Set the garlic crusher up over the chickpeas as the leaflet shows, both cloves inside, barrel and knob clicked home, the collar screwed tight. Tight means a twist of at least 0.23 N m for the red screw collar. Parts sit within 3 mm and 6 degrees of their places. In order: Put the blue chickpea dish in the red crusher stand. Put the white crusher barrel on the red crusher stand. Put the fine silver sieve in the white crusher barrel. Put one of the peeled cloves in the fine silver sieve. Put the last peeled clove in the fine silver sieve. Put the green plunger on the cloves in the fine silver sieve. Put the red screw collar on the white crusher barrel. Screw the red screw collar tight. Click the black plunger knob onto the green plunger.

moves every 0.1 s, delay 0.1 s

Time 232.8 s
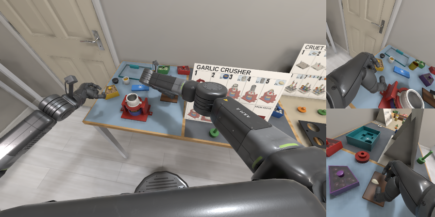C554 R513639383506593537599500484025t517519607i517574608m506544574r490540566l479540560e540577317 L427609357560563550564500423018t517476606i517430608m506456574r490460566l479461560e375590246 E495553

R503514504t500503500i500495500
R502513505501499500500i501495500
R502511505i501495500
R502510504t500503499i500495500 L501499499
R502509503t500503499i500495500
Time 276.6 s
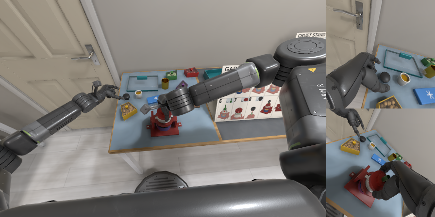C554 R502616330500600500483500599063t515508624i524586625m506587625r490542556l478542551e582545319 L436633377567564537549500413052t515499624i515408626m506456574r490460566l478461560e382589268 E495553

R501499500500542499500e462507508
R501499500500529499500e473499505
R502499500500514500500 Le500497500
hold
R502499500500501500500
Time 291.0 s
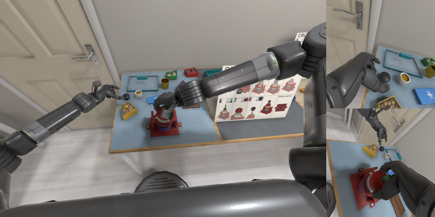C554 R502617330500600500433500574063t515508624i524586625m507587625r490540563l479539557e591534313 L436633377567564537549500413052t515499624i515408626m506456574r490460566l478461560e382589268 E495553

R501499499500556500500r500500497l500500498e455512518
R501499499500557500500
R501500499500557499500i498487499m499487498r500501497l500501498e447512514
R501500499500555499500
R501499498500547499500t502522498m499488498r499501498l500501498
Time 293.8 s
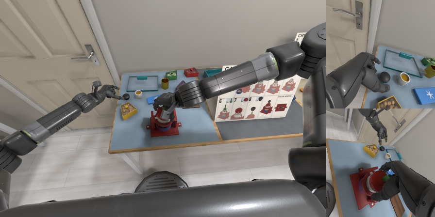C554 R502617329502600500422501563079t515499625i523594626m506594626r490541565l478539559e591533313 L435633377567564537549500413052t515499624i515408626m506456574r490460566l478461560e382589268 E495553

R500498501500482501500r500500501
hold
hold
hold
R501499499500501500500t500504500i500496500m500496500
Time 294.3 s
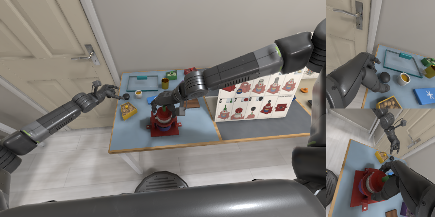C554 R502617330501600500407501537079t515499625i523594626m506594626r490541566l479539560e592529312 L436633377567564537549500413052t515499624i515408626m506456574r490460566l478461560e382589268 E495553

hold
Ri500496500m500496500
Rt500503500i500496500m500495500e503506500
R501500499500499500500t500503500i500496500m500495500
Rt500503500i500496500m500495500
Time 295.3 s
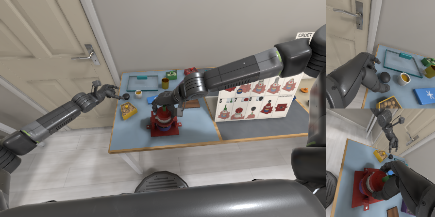C554 R502617330501600500411501546064t514507625i524586625m506587625r490541565l479539559e594532312 L436633377567564537549500413052t515499624i515408626m506456574r490460566l478461560e382588268 E495553

R501499499501545500500t503522498i499488499m500487498r500500497
R501499499501550500500t503521498m500486498r500500497l501501497e475518514
R501499499501552500500r500500497 Le501500500
R501499499501548500500r500500497l500500498
R501499499501539500500r500501497l500500498
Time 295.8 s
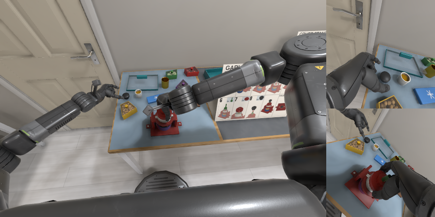C554 R502616330500600500473500596063t516508625i524586625m506586626r490541560l479540555e586543317 L436632377567564537549500413052t515499624i515408626m506456574r490460566l478461560e382589268 E495554

R501499498501524500500
Rr500501498l500501498
hold
hold
R501498498t501513499i499493500m500492499
R501497498t500502500i500499500m500499500
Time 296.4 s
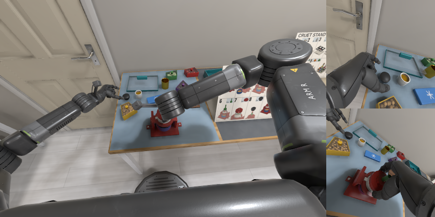C554 R502617330500600500501500600063t516508625i524586625m506586626r490542557l478541552e576546320 L436633377567564537549500413052t515499624i515408626m506456574r490460566l478461560e382589267 E495553

Rt500499500i500501500m500501500l500500501
Rt500498500i500501500m500501500
R501498499500498500500t500498500i500501500m500501500
R501499499500495500500t500497500i500502500m500502500
R501500499500486500500t500494500i500507500m500506500r500500502l500500501
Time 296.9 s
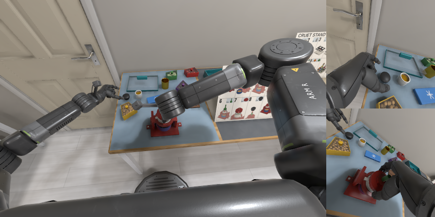C554 R502616330500600500500500600069t515505625i524588625m506589626r490542557l478541553e577546320 L436633377567564537549500413052t515499624i515408626m506456574r490460566l478461560e382589267 E495553

R501500499500476500500t500495500i500506500r500499504l500500503
R502499500500464500500i499503500l501498505e533491488
R502499499499456500500m500500499r500498504
R502500499499452500500r500498503l501499503e533485484
R501500499499453500500r500500502
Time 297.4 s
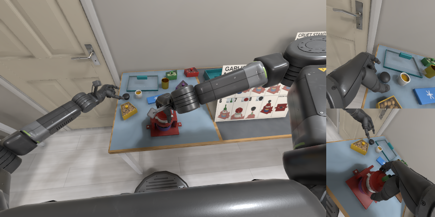C554 R502617330501600500447501585079t515500625i523594625m507594625r490540562l479539558e589543316 L436633377567564537549500413052t515499624i515408626m506456574r490460566l478461560e382589268 E495553

R501499499500458501500r500500502l500500502
R500499500500468502500
R500498500500482501500r500500502
Rr500501501
hold
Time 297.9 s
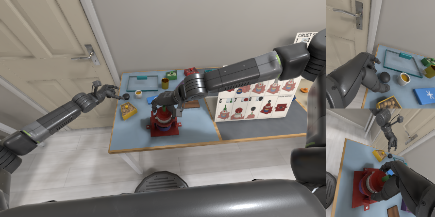C554 R502617330501600500410501544079t515499625i523594625m507594625r490539565l479539560e595535312 L436633377567564537549500413052t515499624i515408626m506456574r490460566l478461560e382589268 E495553

R501499499500500500500
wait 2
Rt500502500i500497500m500497500
R501499499500501500500t500504500i500495500m500495500
Ri500495500m500495500
R501499499500500501500t499504500i500495500m500495500
Rt499504500i500495500m500495500
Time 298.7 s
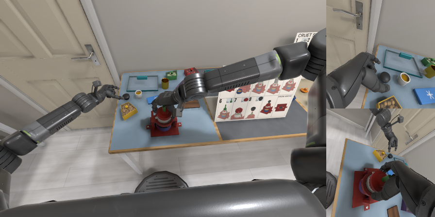C554 R502617330501600500410501544072t516503625i523590625m506589625r490540566l479539560e595535312 L436633377567564537549500413052t515499624i515408626m506456574r490460566l478461560e382589268 E495553

R501500499500499500500t500504500i500495500m500500501
Rt500504500i501500500m500501500
R501499499500501500500t500503500i500498500m500497500
R501499499500508500500t500511500i500493500m500493499r500500498l500500498e499504501
R501499499500515500500t501519499i499489500m500489499r500500497l501500497
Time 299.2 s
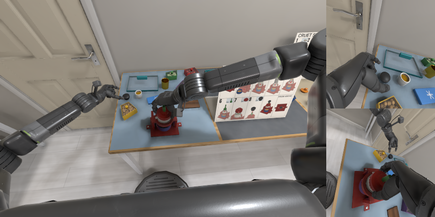C554 R502617330500600500410501544066t515506625i524587625m506588625r490540566l479539560e595535312 L436633377567564537549500413052t515499624i515408626m506456574r490460566l478461560e382589268 E495553

R501499499501518500500t502521498i499488499m500489498
R501499499501519500500t502522498i499487499m499488498r500500497l501501497
R501499499500519500500t502522498r500500497
R501499499500519500500l500500498
R501499499501519500500m500488498r500500497l500500498e490505506
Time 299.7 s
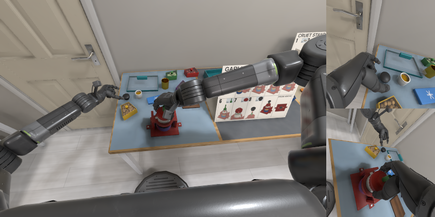C554 R502617330501600500427501568063t514508625i524585625m506586625r491540561l479540555e594541313 L436633377567564537549500413052t515499624i515408626m506456574r490460566l478461560e382589268 E495553

R501499499501519500500
R501499499500519500500i498487499r499501497l500501498
R501499499500519500500
R502499499500520500500
R502499499501520500500t505522498r500501499l500501498e484502507
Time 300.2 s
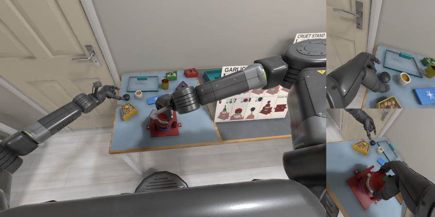C554 R502618330500600500454500589063t513508625i524585625m507586625r490541557l479541553e589545316 L436634377567564537549500413052t515499624i515408626m506456574r490460566l478461560e382589268 E495553

R502499499501520500500
R502499499500519500500
R502499499500515500500t507522498r500502499
R502499499500497500500
hold
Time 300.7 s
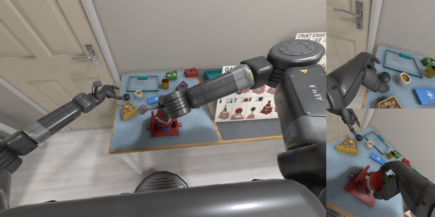C554 R502618330500600500483500599063t512508624i525585625m507587625r490542556l478542551e582546319 L436633377567564537549500413052t515499624i515408626m506456574r490460566l478461560e382589268 E495553

hold
R500499498501500500500
R500499498
hold
R501499498500503500500 L501499499
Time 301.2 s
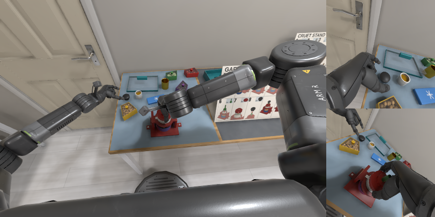C554 R502618330500600500476500597063t516508625i524585625m506586625r490543556l478542551e583546318 L436633377567564537549500413052t515499624i515408626m506456574r490460566l478461560e382589267 E495553

R501499499500506500500
hold
hold
hold
R501499499500503501500
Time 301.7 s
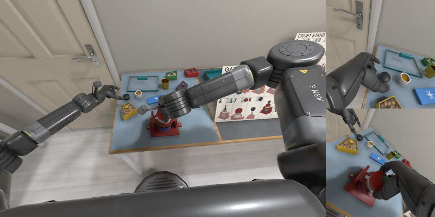C554 R502618330501600500480500598063t514508625i524585625m507586625r490543556l478542551e582547319 L436633377567564537549500413052t515499624i515408626m506456574r490460566l478461560e382589268 E495553

R501499499500504501500
R501499498501504500500
Rt508522498i497487499
hold
R502499499
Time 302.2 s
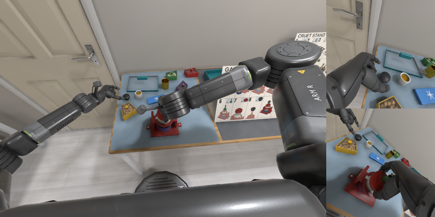C554 R502618330500600500483500599063t512508624i524585625m507587625r490543556l478542551e581547319 L436634377567564537549500413052t515499624i515408626m506456574r490460566l478461560e382589267 E495553

Rt507517499i498490500m499491499 L502499499t500497500i500501500
R502498499t502506500i499497500m500497500 L504505500t500494500i500504500
Rt500499500i500501500m500501500 L507511502
Ri500501500m500501500 L509514503500499500500t500495500i500503500
R501498499t500498500i500501500m500501500 L510513503t500495500i500503500
R501498499t500498500i500502500m500502500 L508512503t500495500i500504500
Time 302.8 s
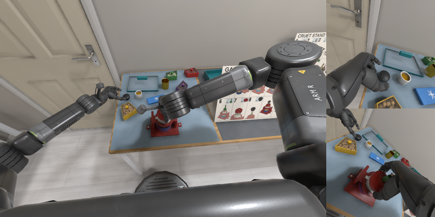C554 R502617330500600500484500599066t512506624i525587625m507588625r490543556l478542551e581547319 L438637378567564537549500413044t515493624i515411626m506456574r490460566l478461560e385592269 E495553

R501496499t501495500i499506500m500505500r500499501l500499501 L507510503t500496500
R501486499t502492500i499509500m500508500r500499502e500489499 L506510502t500496500i500504500
R501474499m499505500r500498506l500499504e504481498 L506508502t500497500i500504500
R501466499i500503500r500499504l501499504e503476496 L504504501t500497500i500504500
R500464500500500501500t501499500l501499506 Lt500497500i500504500
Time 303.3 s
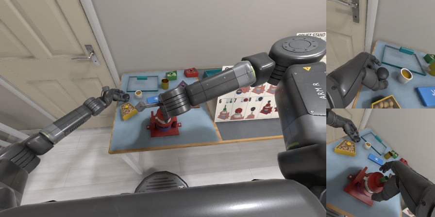C554 R502612330500600501484499599083t514498624i524596625m507596626r490542558l478540552e581543319 L441644380567564538549500413035t515486624i515417626m506456574r490460566l478461560e389596270 E495553

R493468504500503504500r500498503 Lt500497500i500505500
R485473511501506508500r500498504l500499504 Lt500497500i500505500
R482486517502508512500l500500502 Lt500496500i500506500
R483495522503510515500r500500502 Li500506500
R494500526503511516500r500501501 Lt500501500i500503500
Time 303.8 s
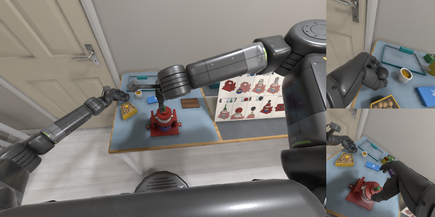C554 R497598334490599502491497600084t515497624i524597625m506596626r490539564l478539559e581537318 L441643380567564538549500413027t515482624i515425626m506456574r490460566l478461560e389596271 E495553

R506500530503512516500r500501501e518515496 Lt501482496i502519495m500500499r500500499l500500499
R516500532503512516500e525516492 Lt503463488i505535487m500500497r500500497l501500497
R519500533503511516500e526516490 Lt506450478i508546476
R520503532503511516500e527518488 Lm500500497r500500497l501499497
R519501530504511516500 Lt506451477i508547475m500500497r500500497
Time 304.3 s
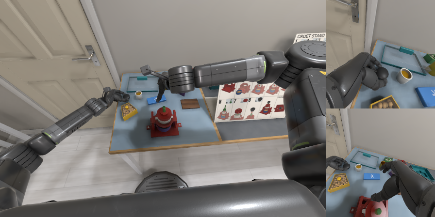C554 R498599350465593511513493599084t515497624i524597625m506596626r490540566l478539560e590546315 L441645380567564538549500413023t515480624i515428625m506456571r490460563l479461557e390597270 E495553

R520504526504511516500 Lt506453478m500500497r500500497l500500498
R521507521503511516500 Lt506456479i509551474m500500497r500500497l500500498
R524511516503512516500
R525514510503512516500 Lt505457480m500500497r500499497l500499498
R525518503503511515500e520523482
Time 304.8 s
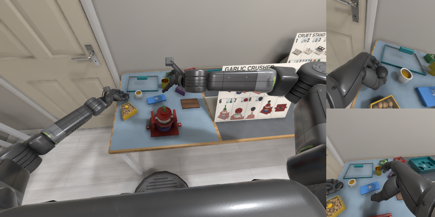C554 R508601364444579526535494594084t515497624i524597625m506596626r490540566l478539560e602556309 L441644380567564538549500413020t515475623i515424625m507456567r490460559l479460554e389597270 E495553

R524519499503510514500e520521481 Lm500500497l500499498
R519516496502508511500 Lm500499498r499499499
R514512496502505508500
R507505497501503504500
Lm500499499r500498499l500499499
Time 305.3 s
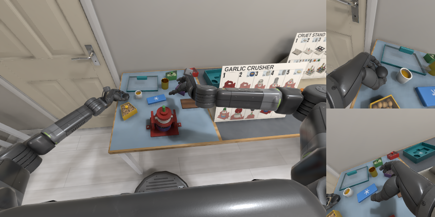C554 R518609365433564538549500587084t515497624i524597625m506596626r490540566l478539560e610566300 L441644380567564538549500413021t515475623i514424625m507456563r490459557l478459551e389597271 E495553

hold
hold
R500499499
hold
R500499499
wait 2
L501486498
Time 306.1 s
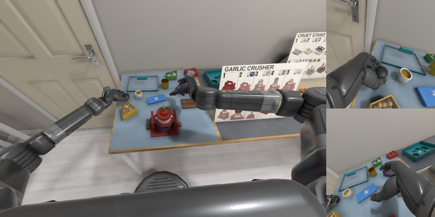C554 R518610365433563539551500586084t515497624i524597625m506596626r490540566l478539560e611567300 L441644380567564538549500413021t515475623i514424625m506455562r490457556l478458551e389597271 E495553

L503473497500501500500
L509462492501503500500
L516459485500505500500e486481499
L522456480500507500500e485478499
R500499499 L527455477500509500500
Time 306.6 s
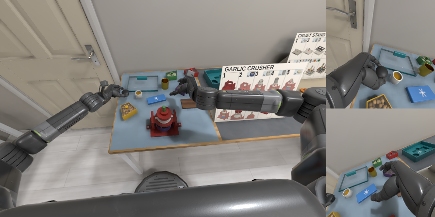C554 R518610365433563539551500586084t515497624i524597625m506596626r490540566l478539560e611567300 L444631377568564536546500411021t515475623i514424625m506455562r490457556l478458551e385592270 E495553

L530460475500510500500
L532462473500510500500
L535468470500510500500
L538474468500510500500
L540481466500510500500
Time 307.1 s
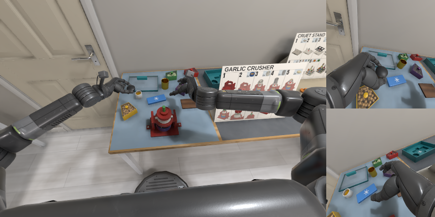C554 R518610365433563539551500586084t515497624i524597625m506596626r490540566l478539560e611567300 L460611364573564524532500405021t515475623i514424625m506455562r490457556l478458551e380584270 E495553

L541486466500509500500
L542488465500509500500e507503509
L542486465500510500500
L540482466500510500500
L540479467500509500500
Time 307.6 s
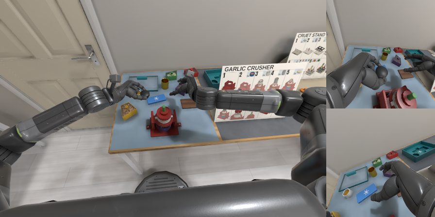C554 R518610365433563539551500586084t515497624i524597625m506596626r490540566l478539560e610567300 L481603346575564512515501401021t515475623i514424625m506455562r490457556l478458551e383585273 E495553

L538475468500509500500
L534477471500509500500
L525490478500507500500
L515505486
L507507493
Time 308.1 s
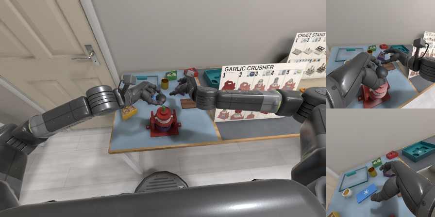C554 R518610365433563539551500586084t515497624i524597625m506596626r490540566l478539560e610567300 L499594331576565501501501400021t515475623i514424625m506455562r490457556l478458551e390586282 E495553

L502503497500501499500
Le498496500
hold
hold
hold
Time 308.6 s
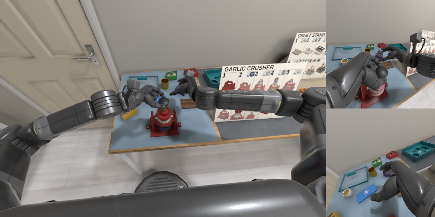C554 R518610365433563539551500586084t515497624i524597625m506596626r490540566l478539560e610567300 L501596330577564500499500400021t515475623i514424625m506455562r490457556l478458551e391587282 E495553

hold
L499499498
L498500498
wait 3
L500502499499500499500
L499506499499500498500
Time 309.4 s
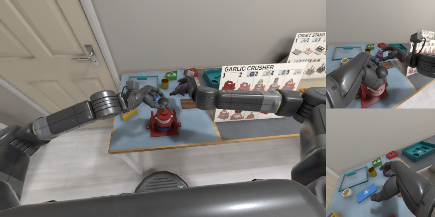C554 R518610365433563539551500586084t515497624i524597625m506596626r490540566l478539560e610567300 L500597329577564499499500400021t515475623i514424625m506455562r490457556l478458551e390587281 E495553

L499508499
L500507499500500499500
L500507499
L500507499
hold
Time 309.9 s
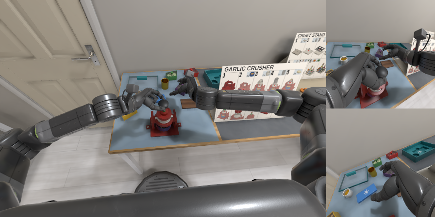C554 R518610365433563539551500586084t515497624i524597625m506596626r490540566l478539560e610567300 L500600330578562499499499400021t515475623i514424625m506455562r490457556l478458551e390589279 E495553

hold
hold
L500502499t506456479i509552476
L500504499
L500507498
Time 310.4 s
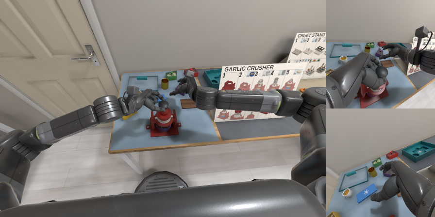C554 R518610365433563539551500586084t515497624i524597625m506596626r490540566l478539560e610567300 L501602330578562499499500400021t516474623i515423625m506455562r490457556l478458551e390590279 E495553

L499509499
L499511499
L500513500
L500514500
L500514499
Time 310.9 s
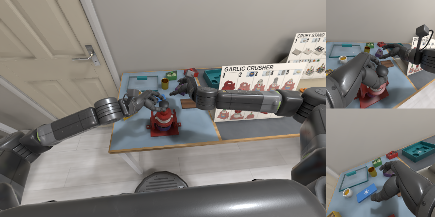C554 R518610365433563539551500586084t515497624i524597625m506596626r490540566l478539560e610567301 L501603330579561500499501400020t520473623i516422625m506455562r490457556l478458551e390591278 E495553

L500515499
L501516500
hold
L500516500
hold
